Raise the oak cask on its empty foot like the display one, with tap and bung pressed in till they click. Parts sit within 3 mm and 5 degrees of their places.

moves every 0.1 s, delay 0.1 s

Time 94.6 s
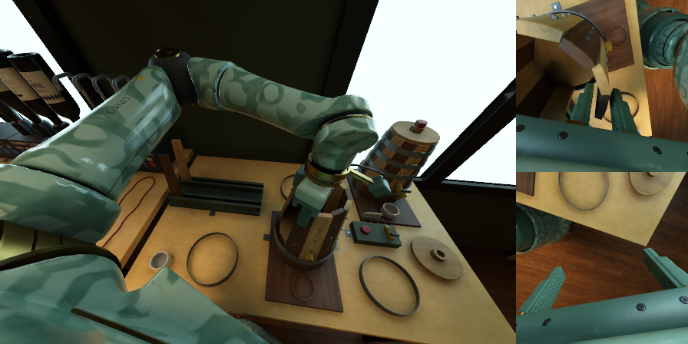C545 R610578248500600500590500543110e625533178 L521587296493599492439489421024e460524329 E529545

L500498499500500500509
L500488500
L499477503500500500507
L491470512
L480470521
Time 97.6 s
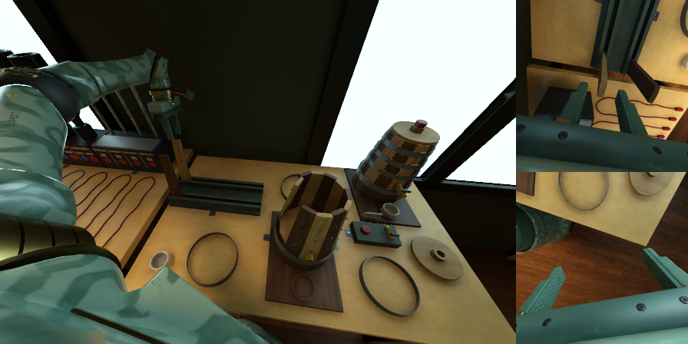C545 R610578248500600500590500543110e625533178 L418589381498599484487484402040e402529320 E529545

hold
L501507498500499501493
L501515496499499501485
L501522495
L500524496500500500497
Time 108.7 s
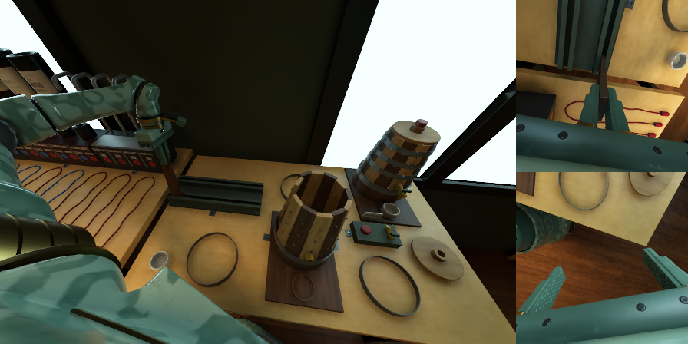C545 R610578248500600500590500543110e625533178 L416596356498599483487483402010e382537302 E529545

Re501500500 L526469487501505499500e501491501
L538475480501515498500
L547482475502525497500
L551488472502531497500
Re501500500 L553489472502533497500e514487514
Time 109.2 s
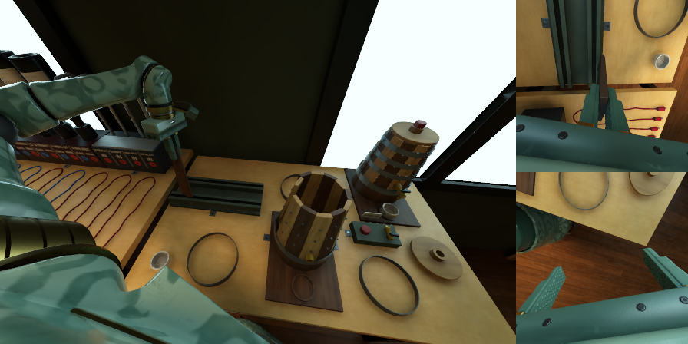C545 R610579249500600500590500543110e625534178 L436586346496599488457487411010e384533305 E529545

L553490472501532497500e520483517
L553490472502532497500e523482519
L553491473502533497500
L553491473501533497500
L554492472501533498500
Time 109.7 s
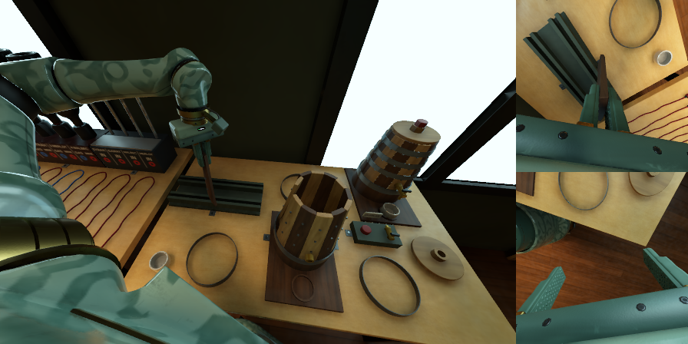C545 R610578248500600500590500543110e625533178 L466580330494600495411492455010e397523315 E529545

L554493473501532499500
L555492473501533499500
L555492473501533499500e555481517
L554493473501527499500e556483513
L553494474501520499500e558487509
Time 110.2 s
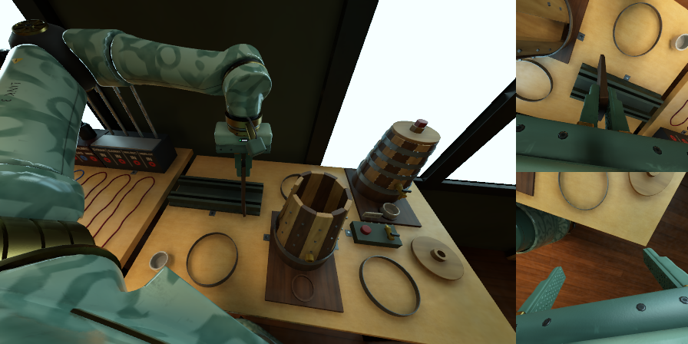C545 R610578248500600500590500543110e625533178 L491576319493600500400493503010e424514326 E529545

L547496478500511499500
L540499483
L529501489
L518502493
L509501497
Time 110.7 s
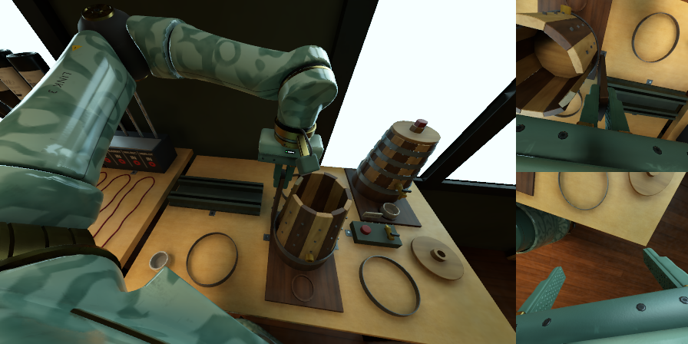C545 R610578248500600500590500543110e625533178 L509576311493600501401493512010e443512327 E529545

hold
hold
hold
L504504499500500502500
L508508498499500503500
L509510498
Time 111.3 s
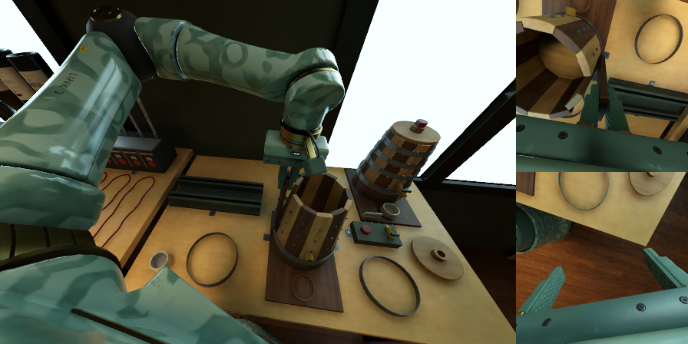C545 R610578248500600500590500543110e625533178 L512577311492600501401492512010e448513327 E529545

L507510499500500501500
L504512499501500501500
L503515499
L502515499500499500500
L502512500
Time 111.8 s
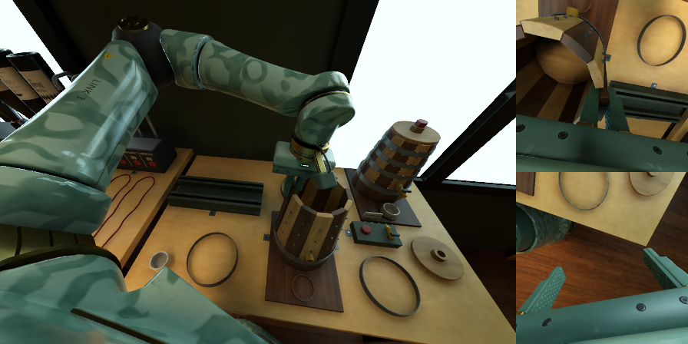C545 R610578248500600500590500543110e625533178 L514584310489599501401489512010e452516328 E529545

L501507499
hold
hold
hold
L500500500500500500500
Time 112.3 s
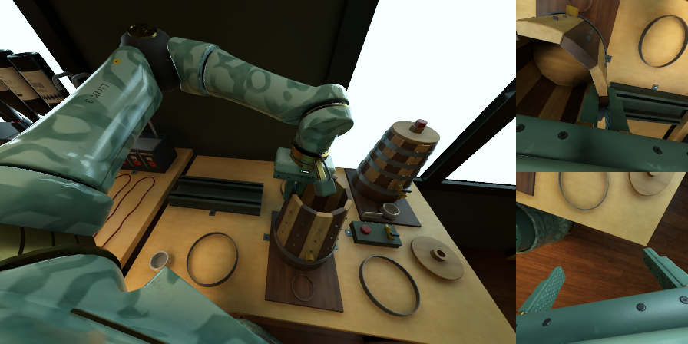C545 R610578248500600500590500543110e625534178 L515586310488599501401488512010e453517328 E529545

hold
hold
hold
hold
hold
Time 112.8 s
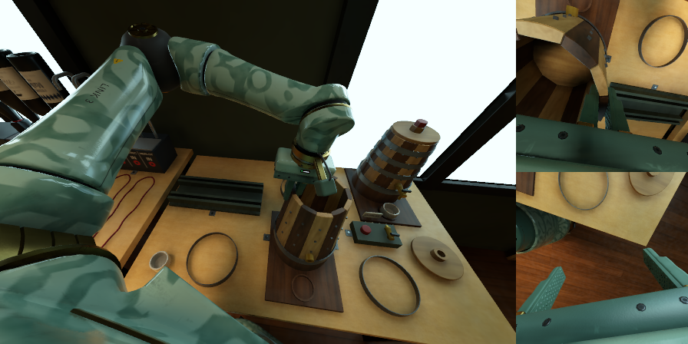C545 R610578248500600500590500543110e625533178 L515586310488599501401488512010e453517328 E529545

hold
hold
L500499500500500500530
L500500500
hold
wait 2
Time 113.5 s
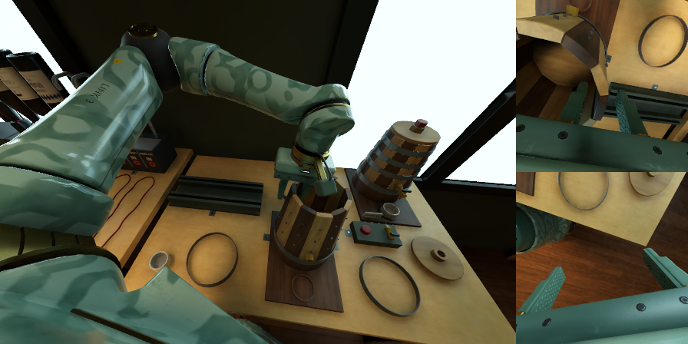C545 R610578248500600500590500543110e625533178 L515586310488599501401488512040e453517328 E529545

L499499502500503499500
L498499506499508498500
L496497508499512499500
L495496509500513500500
L496494509501512500500
L497493508500511500500
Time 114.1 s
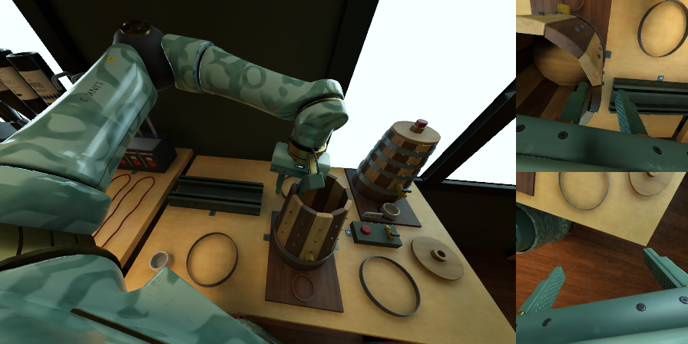C545 R610578248500600500590500543110e625533178 L513585314489599502405489528040e450515328 E529545

L498491506500508500500
L499489502
L501482500
L502472499
L494472503500500500500
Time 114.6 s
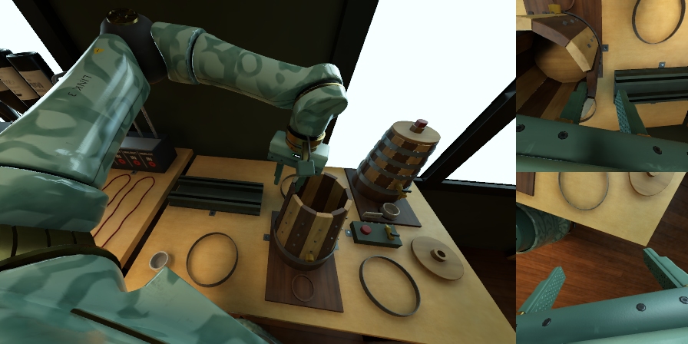C545 R610578248500600500590500543110e625533178 L513576316489599503408489537040e449510326 E529545

L481480509
L476490512
L481497510
L490499506
hold
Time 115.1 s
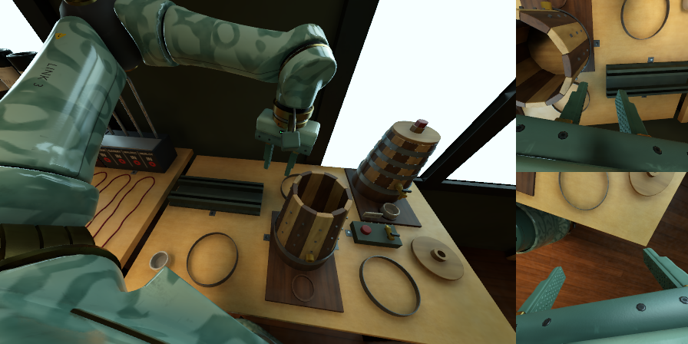C545 R610578248500600500590500543110e625533178 L505571320490599503408489537040e439508325 E529545

hold
L499500499
hold
B501500506
B504501521
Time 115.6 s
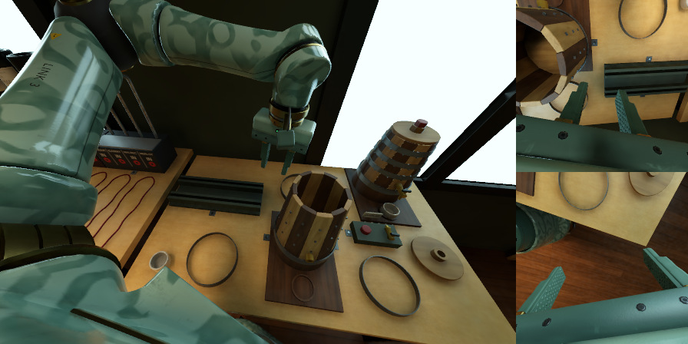C545 R610578248500600500590500543110e625533178 L504571320489599503408489537040e438508325 E529545

B508502539
B511503552
B512503555
L500500500 B511502549
B507501533
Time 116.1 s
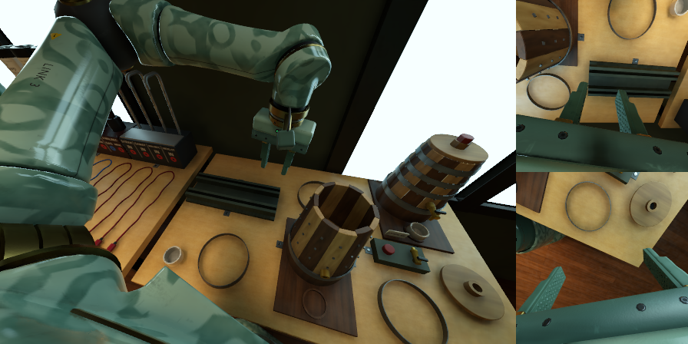C545 R610578248500600500590500543110e626533180 L504571320489599503408489537040e437508325 E529545

B503500515
hold
hold
hold
hold
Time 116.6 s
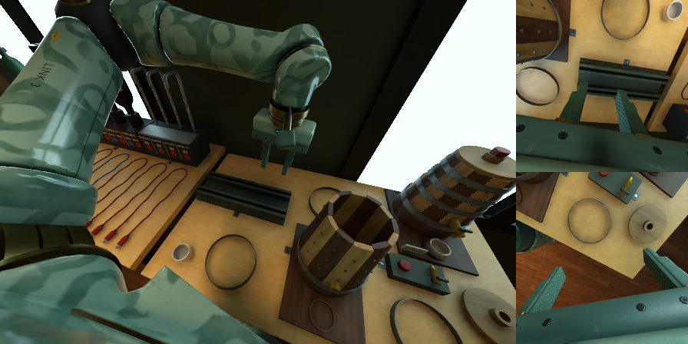C545 R610578248500600500590500543110e625534178 L505571320489599503408489537040e439508326 E529545

R500500500 L500501500
R500506500e501510502 L500506500e500509503
R500514500e502523503 L500514500e500521507
R500523501499500500500e503531503 L500523501e501529509
R501526501e503531503 L500526501499500500500e501530509
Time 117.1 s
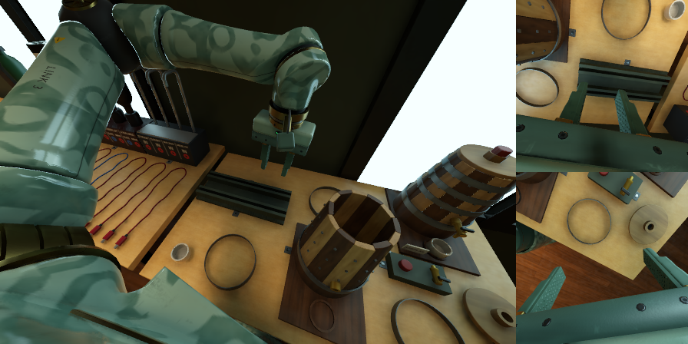C545 R610579247500600500590500543110e625538178 L504572319489599503408489537040e439512327 E529545

R500525500e503531502 L500525500e501531509
R500523499e502530501 L499523499e501531509
R499520499e502526501 L499520499e501527508
R499517499e502524501 L499517499e501524507
R499511499e503523501 L499511499501500500500e501522506
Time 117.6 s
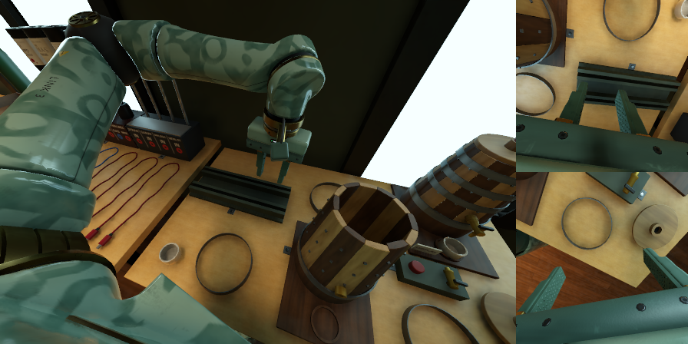C545 R607580243500600500590500543110e624541174 L502573315489599502408489537040e436515327 E529545

R499505499501500500500e501516501 Le501513504
L500499499
L499498498
hold
R500500500
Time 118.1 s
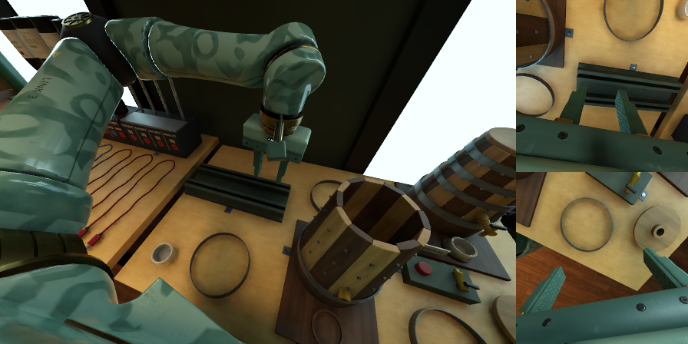C545 R606577241500600501590499543110e623541173 L500570313490599503408489537040e436514326 E529545

R500500500 E497500
E481500
E459500
E443500
E446500
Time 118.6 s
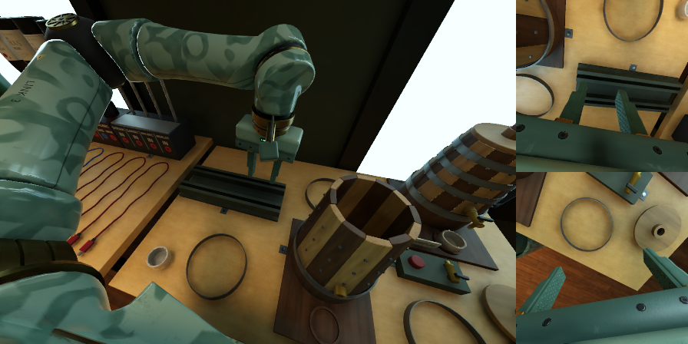C545 R604577251500600501586500551110e627540184 L492571313489599502405489528040e426514320 E524545

hold
hold
hold
hold
hold
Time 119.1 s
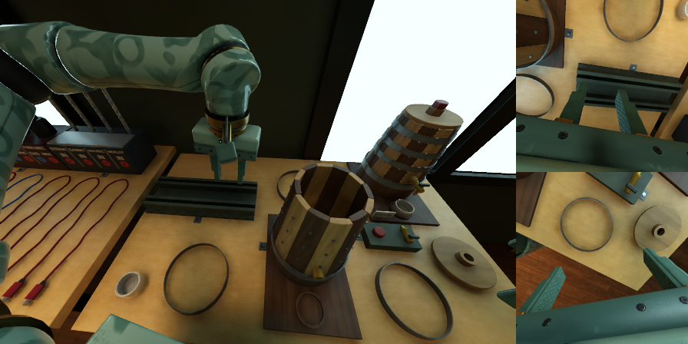C545 R599577268500600501577500564110e632540205 L479571311489599500401489513040e413514308 E515545

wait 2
R496500506500493500500 L502501503
R491501513500484501500 L505503507500498499500
R485504522501474502500 L508507511500494498500
R480506527502466503500 L510510514500490496500
R477507529504461503500 L512514517499486495500
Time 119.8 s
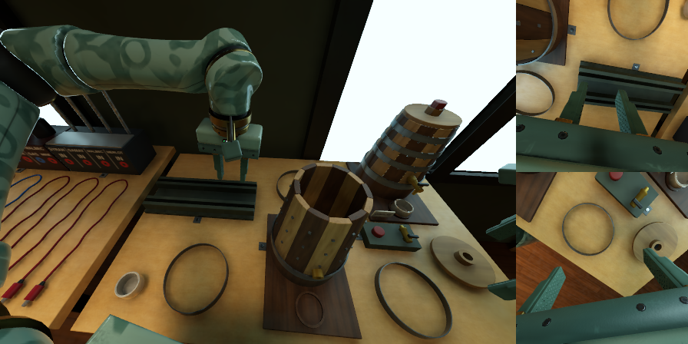C545 R594579274498600501556501583110e632544216 L481573314491600500401491507040e414517309 E515545

R477509530504459503500 L514517519499484494509
R477510530505459503500 L516519520499482493500
R478511530506460503500 L516520520499481493511
R478511530506460503500 L516521520498481493500
R478511530507460502500 L516521521497481493509
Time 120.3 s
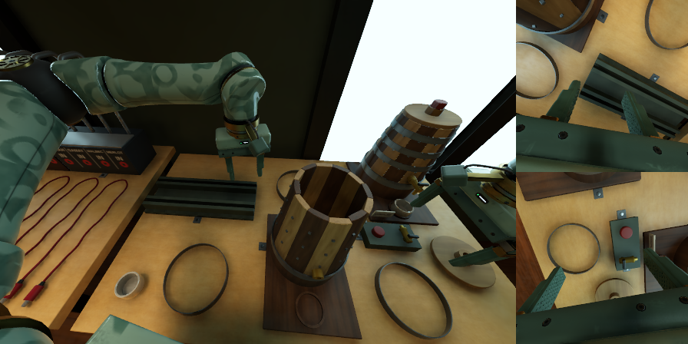C545 R582584290489599504486494599110e628548232 L489582325503600496403502476060e417527312 E515545

R479512531508460502500 L516522521497481494500
R480513531509460502500 L515522521496481494509
R481514531509460502500 L515522521496481494500
R481514531510460501500 L515522521496481493508
R483514532511461501500 L515522520495481494500
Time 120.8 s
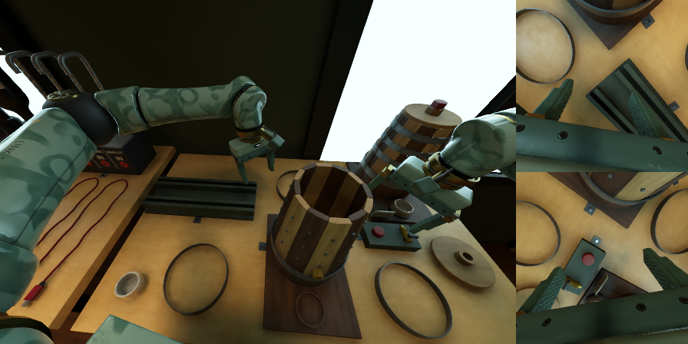C545 R571591306481598507424481563110e622551245 L497594336515599492417509444086e422539314 E515545

R484515531511460501497 L515522520494482494507
R485516531512460501500 L515522520494482494500
R485516532513461501500 L515522520494481494508
R487517532513462500500 L514522520493481495500
R488518531514462500500 L514522520493482495504
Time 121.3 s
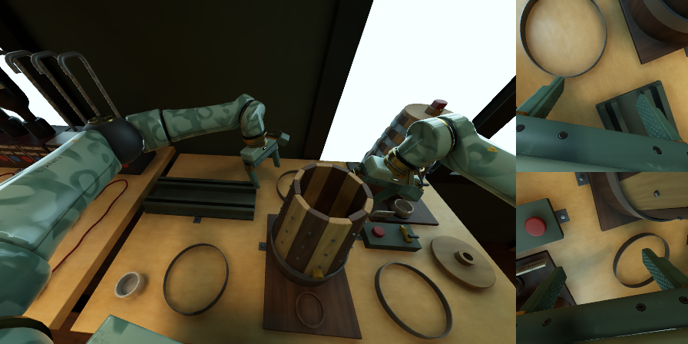C545 R563600323472596510404473492107e614554256 L505606347529595489442508419101e429550314 E515545

R489521530515461500500 L514522519493483495500
R490523530515461500500 L512521517493485495500
R492524528516462499500 L510518514495488496500
R493525525516464499500 L508516512496492498500
R495525520515468499500 L506513509498496499500
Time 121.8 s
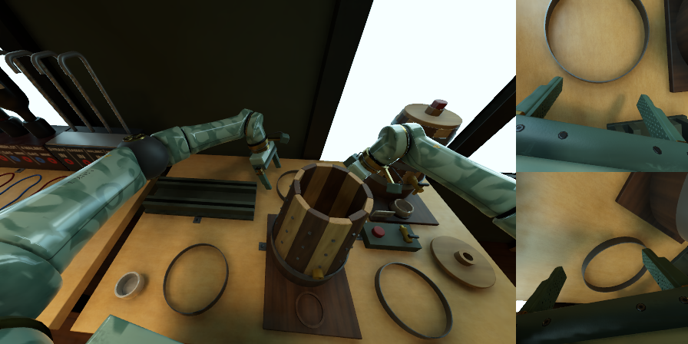C545 R557613340464592513439487422107e603558265 L512618357539591486466500406105e440558313 E515545

R497522515513473499500 L504511506
R498517509510480499500 L502508504
R499512504506488500500 L502504502
R500506501503494500500 L501501501
hold
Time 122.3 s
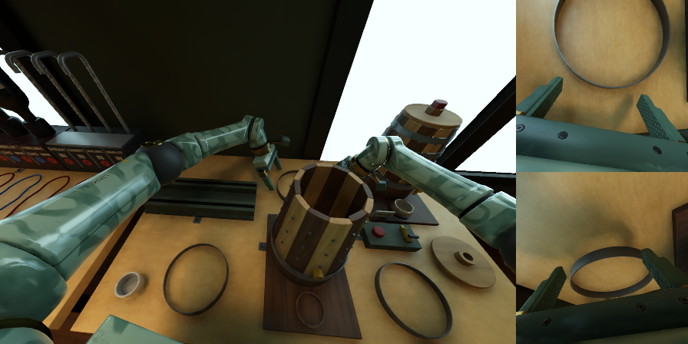C545 R555621344459590514467500406107e598562267 L513622359540591486467500406105e445559312 E515545

R500499500
hold
R499501499 L501501499
R497507499 L504506498
R495513499 L507511496
R493513500 L509510496500499500500
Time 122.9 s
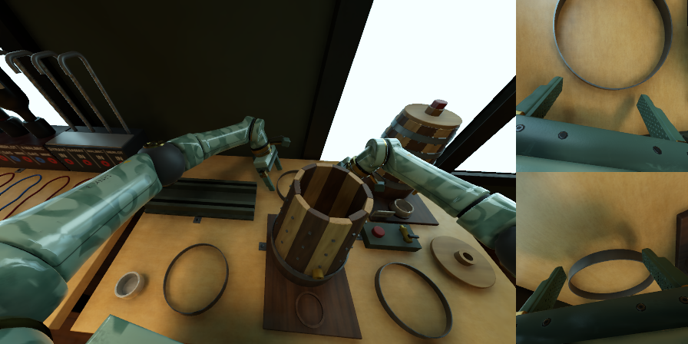C545 R555623344460590514467500405107e597563268 L514623358540591486467500406105e447561312 E515545

R491510500 L509507496
R491504501 L508503496
R492501502 L507501496
R492501501499500500500 L507500497
hold
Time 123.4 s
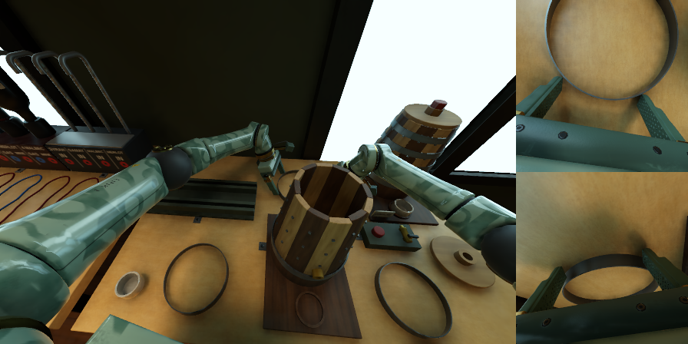C545 R552627345461591514467501406108e595565269 L517626358539591487468500405106e449562311 E515545

L507500497
hold
R493499501 L507498497
R492489501 L507489497
R491476501 L507476497
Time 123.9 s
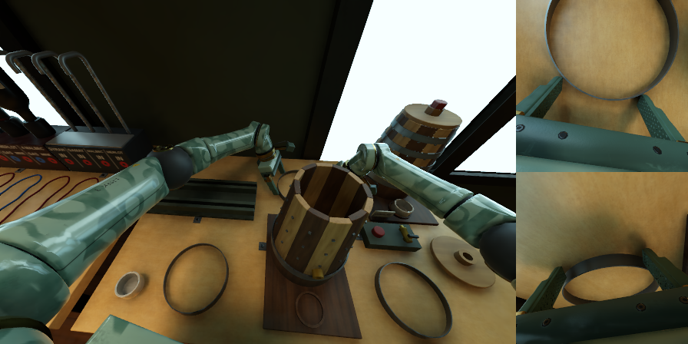C545 R552626345462591514467500406108e595564269 L517625357538591487468500405106e449561311 E515545

R490459500501499502497 L506458496
R489448499 L505447495
R488443498501499502496 L504443494
R487441497 L503442493
R486441495 L503441491499501497500
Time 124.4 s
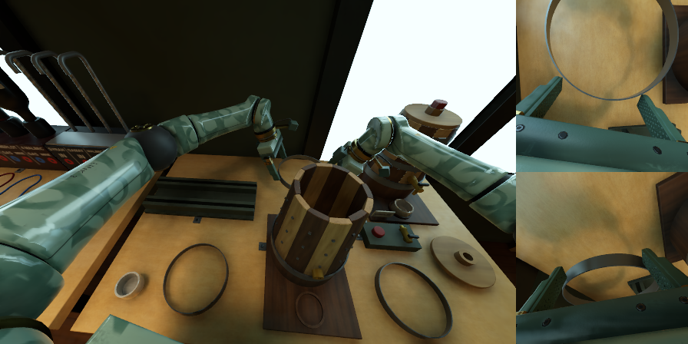C545 R551601344463592514466501406107e600551269 L516601357538592487468500405106e441548315 E515545

R485441493500499503496 L502440490
R485441491500499503509 L502441487
R485442489e501477501 L502443485
R485443486 L502443482
R484445483 L502444479
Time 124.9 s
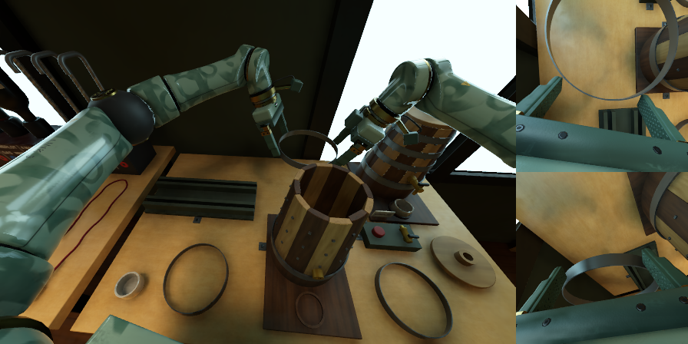C545 R548572340463592514465500406107e602537269 L513571352538592488468501405106e435533315 E515545

R484448477 L501447474
R484450471 L501449468
R484456463 L502455459
R485464456501497503500 L503464452
R487476450 L504476446
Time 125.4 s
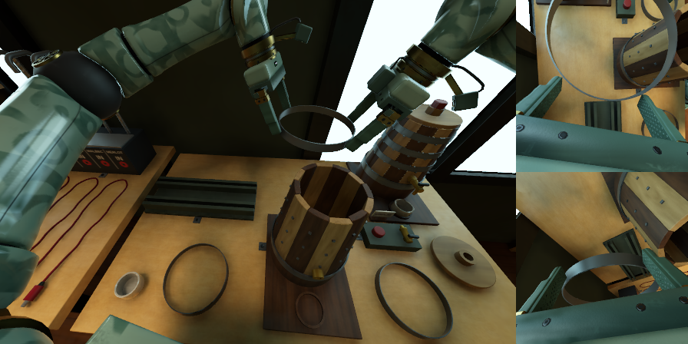C545 R545549324463592515465500407108e608526263 L510548336538592488468501405107e427521313 E515545

R488487445 L506487442
R490498443 L507498440
R491506444 L509505440
R493512449 L510511445
R493514457500496502507 L511513453
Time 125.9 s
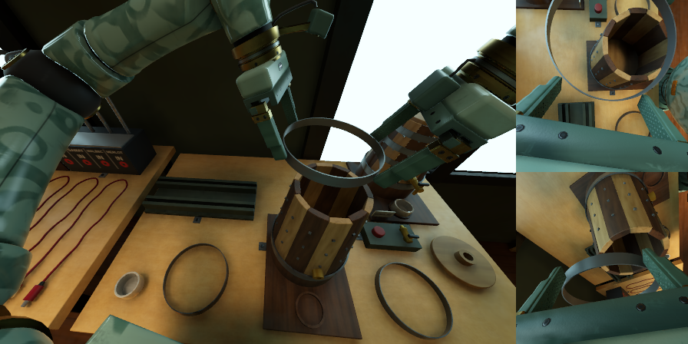C545 R545548296463591515464501407109e619528250 L510547309538592488469501405108e422523313 E515545

R493513471 L511514467
R492512483 L510512480
R491507493 L509508490
R491503498
R491500500502496503500
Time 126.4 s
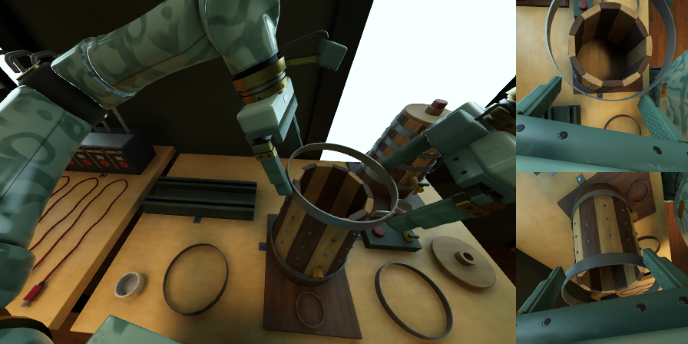C545 R546553288463592514464500407109e623531245 L511552300538592487468500405108e422526313 E515545

hold
hold
hold
R491507499501496501500 L506511496499501495500
R491515498500496499500 L503522496498500493500
R490524499500496499500 L502531497498500493500
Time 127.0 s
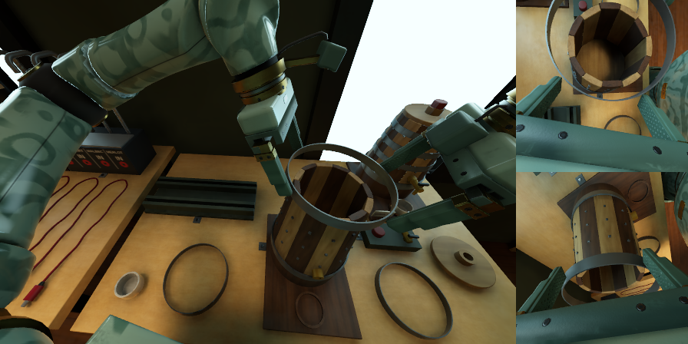C545 R546555287464592514464500407109e622532245 L510554300539591487468500405108e420530313 E515545

R491529500500497499500 L503534499498501494500
R493535499 L505537498499501496500
R494538499 L506538498
R494537500 L506536497
R494532500 L506532498
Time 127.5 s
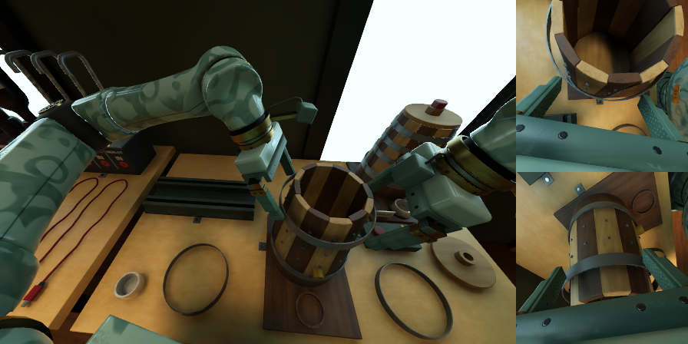C545 R545571287467594512464500407108e623540244 L510573300543589485468499405107e416542313 E515545

R493528500 L505528498
R493525500 L505525498
R494524499 L506523498
R494522499 L506522498
R494517500 L506516498
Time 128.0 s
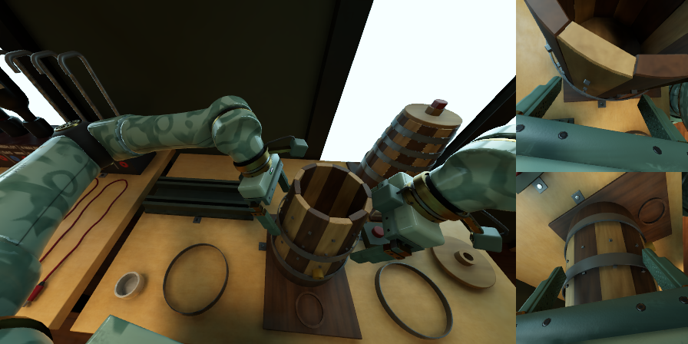C545 R545585287467594512464500407108e624547242 L510587300543589485468499405107e414550311 E515545

R493511500 L505510498
L505504498
R493502500
L506503498
hold
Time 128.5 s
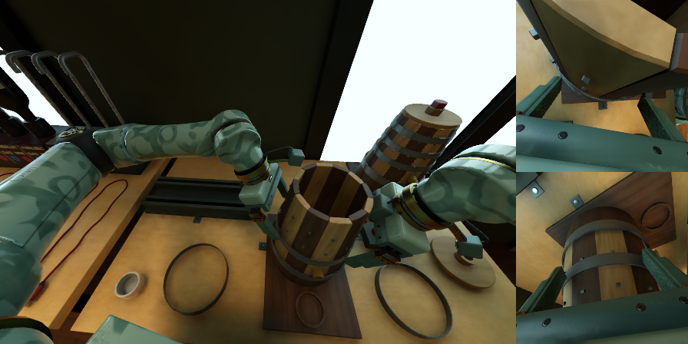C545 R545589287467594512464500407108e624548242 L509590300544589484467499405107e414552311 E515545

R495500500501497502510 L505503498500500499503
R499500498 L500503499
R503498496 L495501501
R505489495 L493488502
R505477496 L494471501
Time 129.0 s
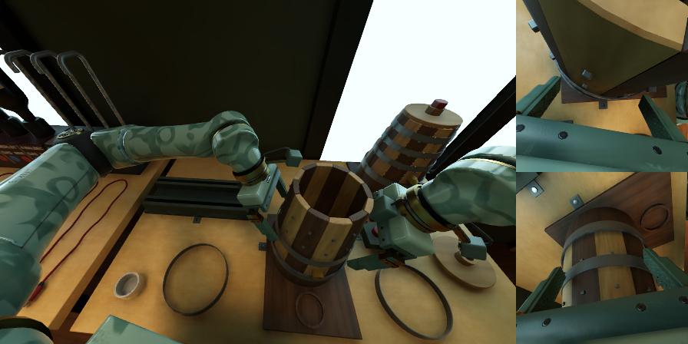C545 R546588286465593512466500406110e625547240 L508589300544588484467499405110e412551310 E515545

R503464497 L497457500
R502454499 L498448500
R501449499 L499443500500500499500
R500450499 L499445499
R500457499 L499452499
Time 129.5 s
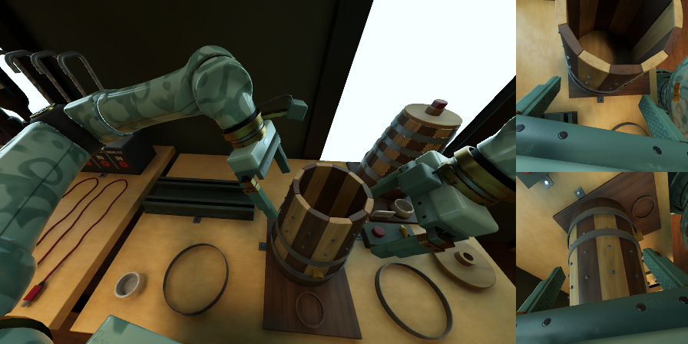C545 R547565285465593512467500406110e624537242 L507563300545588485468500405110e414537312 E515545

R501466499 L499461499
R501477499 L499473499
R500485499 L500482500
R499492500 L500491500
hold
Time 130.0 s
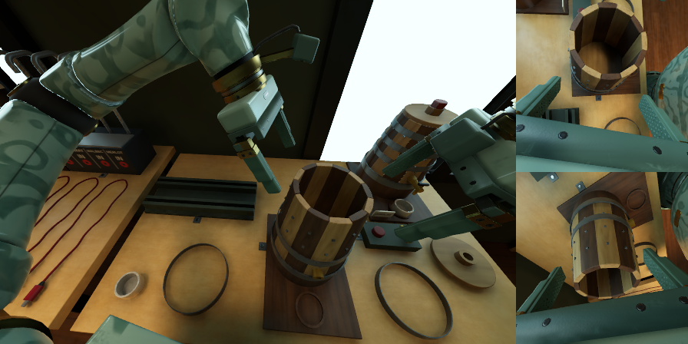C545 R547553285465593512467500406110e623531244 L507550300545588485468500405110e416530312 E515545

R500500499
hold
B499500500
B492499500
B479496501
B464493501
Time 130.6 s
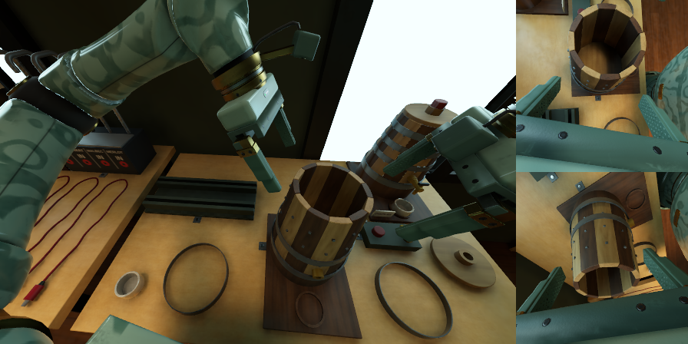C545 R548553285465593512467499406110e623531241 L507550300545588484468500405110e415530310 E515545

B452491502
B444490502
B442490502
B444490502
B449491501
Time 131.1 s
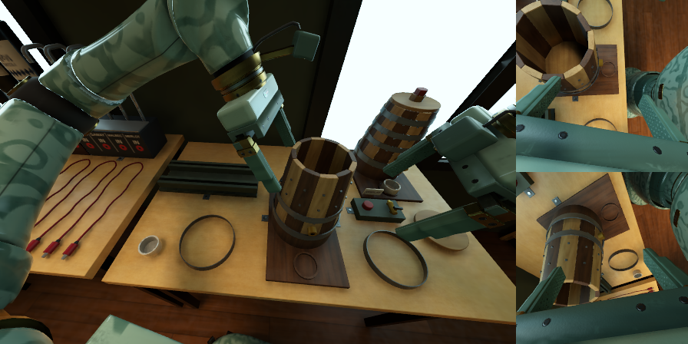C545 R548553285465593512467500406110e623531241 L507550300545588485468500405110e415530309 E515545

B459493501
B473495501
B489498501
hold
hold
